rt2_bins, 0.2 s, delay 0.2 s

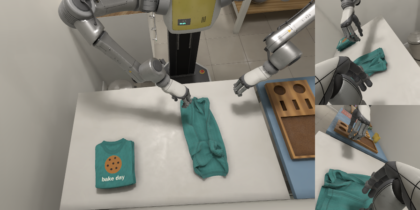R 549 -120 137, 9 7 -99, 49 87 10, 30, tips 15 28 134, 25 73 136, 6 74 135, -11 75 131. L 521 188 133, 0 0 -100, -26 97 0, 38, tips 14 -23 134, 25 -78 135, 7 -78 135, -11 -79 131. Base. Camera 964 -202 938, -45 -4 -89, 8 99 -8

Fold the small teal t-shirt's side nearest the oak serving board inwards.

0 136 160 121 136 133 87 180 128 128 128 128 128 128 128 128 128 128 128 128 128 128 128 128 128 128 161 128 128 128 128 128 128 128 128 128 128 128 128 128 128 128
